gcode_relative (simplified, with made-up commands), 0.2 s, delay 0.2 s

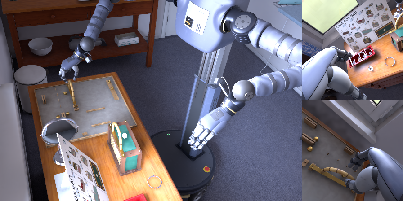R 560 -405 129, 0 0 -100, 95 -30 0, 28, tips 14 25 124, 24 68 125, 7 68 125, -10 40 66, -21 39 59. L 460 420 363, 0 0 -100, -99 17 0, 96, tips 15 12 123, 21 -106 124, 4 -106 125, -13 -107 122, -28 -104 102. Base. Camera 1156 828 1202, -53 -53 -67, -76 64 9

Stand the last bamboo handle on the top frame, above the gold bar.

T1 G91 G1 X0.0 Y-0.2 Z-4.7 A0.0 B0.0 C0.0 S28.0
